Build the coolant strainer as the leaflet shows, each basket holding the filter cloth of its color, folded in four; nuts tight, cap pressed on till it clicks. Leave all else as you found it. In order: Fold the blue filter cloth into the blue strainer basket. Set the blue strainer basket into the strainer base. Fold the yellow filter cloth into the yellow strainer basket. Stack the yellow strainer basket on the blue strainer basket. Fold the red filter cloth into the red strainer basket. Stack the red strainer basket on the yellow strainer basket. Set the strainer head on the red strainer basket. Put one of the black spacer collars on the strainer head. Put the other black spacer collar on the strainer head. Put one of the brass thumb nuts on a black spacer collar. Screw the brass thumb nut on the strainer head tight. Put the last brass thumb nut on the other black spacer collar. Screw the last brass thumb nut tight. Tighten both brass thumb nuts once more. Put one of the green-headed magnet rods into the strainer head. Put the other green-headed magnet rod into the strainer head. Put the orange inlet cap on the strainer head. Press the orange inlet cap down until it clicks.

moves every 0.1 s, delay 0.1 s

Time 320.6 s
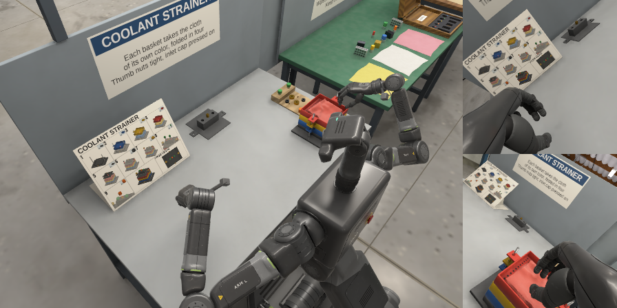C548 R628742541466594504414467540018t515530624i521563625m504563625r487563621l472565609e689755480 L469754416507600506561500421028t515475624i524432625m506431625r490460566l478461559e478734320

R480495507501502499500t500497500i500503500m500503500r500504500l500503500e497494511
R473494509501502499500m500503500l500503500e496491514
R473494510501502499500t500497500i500503500m500502500l500502500e496490514
R473494509501502500500t500497500i500503500m500503500r500503500l500503500
R473494508501502500500
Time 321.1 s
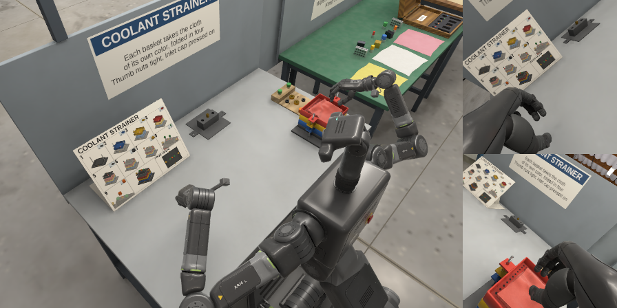C548 R619739545467594506415468542024t515527624i521566625m504566625r487567621l472569609e688752485 L469754416507600506561500421028t515475624i524432625m506431625r490460566l478461559e478734320

R472494508501502500500t500496500i500504500m500504500r500504500l500504500
R471495509501503499500t500497500i500502500r500502500
R470496509502503499500t500496500i500504500m500504500r500504500l500504500
R469497508502503499500i500502500m500502500r500502500e494485515
R468497508t501495500i500505500m500504500r500504500l500505500e494484515
